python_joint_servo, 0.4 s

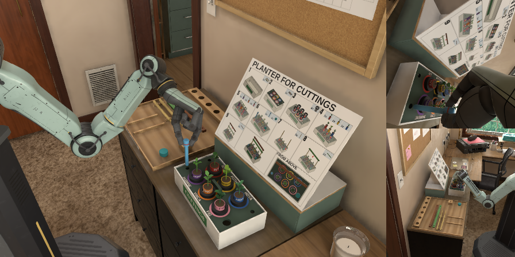R joints 62 24 113 -52 -104 -15, 151 -529 946, -68 1 -74, -2 -100 1, 4, tips 19 39 148, 21 71 150, 8 54 76, -13 51 67. Torso joints 546. Base. Camera -651 -656 1604, 79 10 -60, 11 -99 -2
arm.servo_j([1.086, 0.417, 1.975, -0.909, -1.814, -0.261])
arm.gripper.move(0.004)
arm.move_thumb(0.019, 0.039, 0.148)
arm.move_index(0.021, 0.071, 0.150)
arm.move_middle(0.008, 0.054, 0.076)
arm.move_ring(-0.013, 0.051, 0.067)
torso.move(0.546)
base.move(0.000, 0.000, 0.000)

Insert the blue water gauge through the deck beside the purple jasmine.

arm.servo_j([1.080, 0.400, 1.973, -0.917, -1.796, -0.244])
arm.gripper.move(0.000)
arm.move_thumb(0.021, 0.052, 0.144)
arm.move_index(0.023, 0.058, 0.146)
